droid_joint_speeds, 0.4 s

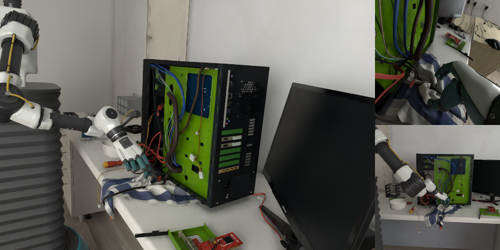R joints -20 43 99 -3 -62 115, 356 -535 806, 38 4 -92, 10 -100 0, 58, tips 15 11 125, 24 84 126, 6 84 126, -10 40 66, -21 39 59. Torso joints 383. Camera -17 -1414 1188, 52 83 -21, 85 -52 6

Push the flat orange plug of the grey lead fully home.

[-0.13, 0.36, -0.17, 0.40, 0.21, -0.56, 0.37, 0.000, 0.000, 0.000, 0.000, 0.000, 0.000, 0.000, 0.000, 0.000, 0.000, 0.000, 0.000, 0.000, 0.000, 0.000, 0.000]
